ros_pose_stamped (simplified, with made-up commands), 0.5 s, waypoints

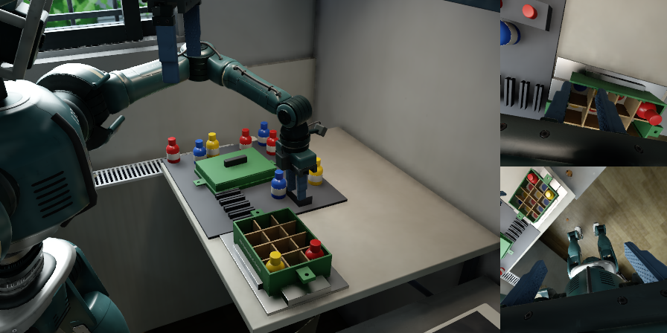R 351 -25 1410, 0 0 -100, 0 -100 0, 110. L 509 316 992, 6 4 -100, 56 -83 1, 36. Base. Camera 529 -637 1597, -12 86 -49, 99 13 -1
right_pose: {position: {x: 0.3512, y: -0.0251, z: 1.4099}, orientation: {x: -1.000, y: 0.000, z: 0.000, w: 0.001}}
right_gripper: {position: 0.1100}
left_pose: {position: {x: 0.5095, y: 0.3159, z: 0.9918}, orientation: {x: -0.955, y: -0.294, z: -0.036, w: 0.008}}
left_gripper: {position: 0.0356}
base: {forward: 0.0000, left: 0.0000, turn_left: 0.000}

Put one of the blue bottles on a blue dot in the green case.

right_pose: {position: {x: 0.3513, y: -0.0252, z: 1.4099}, orientation: {x: -1.000, y: 0.000, z: 0.000, w: 0.000}}
left_pose: {position: {x: 0.4553, y: 0.4736, z: 0.9765}, orientation: {x: -0.956, y: -0.293, z: -0.002, w: -0.001}}
base: {forward: -0.0002, left: -0.0001, turn_left: 0.000}
